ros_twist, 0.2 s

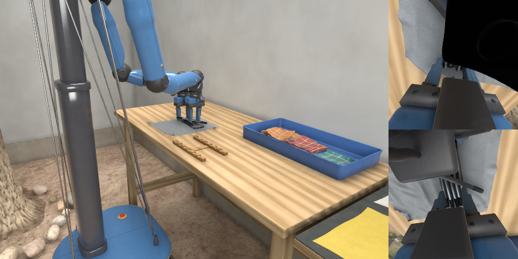R 461 -15 40, 0 6 -100, 100 0 0, 39. L 461 94 17, 0 -6 -100, -100 1 0, 50. Base. Camera -331 -1233 478, 52 79 -32, 84 -54 1

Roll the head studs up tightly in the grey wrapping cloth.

right_twist: {linear: {x: -0.003, y: -0.007, z: -0.009}, angular: {x: 0.00, y: 0.00, z: 0.00}}
right_gripper: {position: 0.065}
left_twist: {linear: {x: 0.000, y: 0.000, z: 0.000}, angular: {x: 0.00, y: 0.00, z: 0.00}}
left_gripper: {position: 0.048}
cmd_vel: {linear: {x: 0.000, y: 0.000}, angular: {z: 0.00}}
